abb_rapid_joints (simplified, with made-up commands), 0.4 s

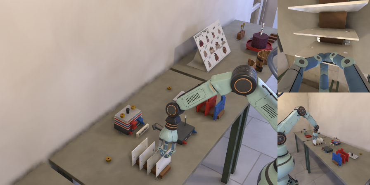R joints -20 36 92 26 43 121, 506 275 122, 0 35 -94, -50 -81 -30, 0, tips 0 -4 146, 6 4 146, -9 6 147. Torso joints 308. Base. Camera -99 1203 1269, 52 -64 -57, -78 -62 -2
MoveAbsJ [-20.0,35.8,92.0,25.8,43.3,121.4], v10, fine, tool0;
g_MoveTo 0.0;
Set_thumb [0.0,-4.2,146.3];
Set_index [5.6,4.2,145.9];
Set_middle [-9.3,6.4,146.6];
Set_torso [308.0];
Set_base [0.0,0.0,0.0];

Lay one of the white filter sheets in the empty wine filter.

MoveAbsJ [-21.1,22.4,100.1,19.3,36.6,123.7], v300, fine, tool0;
g_MoveTo 22.3;
Set_thumb [0.0,17.0,132.0];
Set_index [-17.9,-11.0,125.3];
Set_middle [17.2,-9.8,125.9];
Set_base [0.1,0.0,0.0];
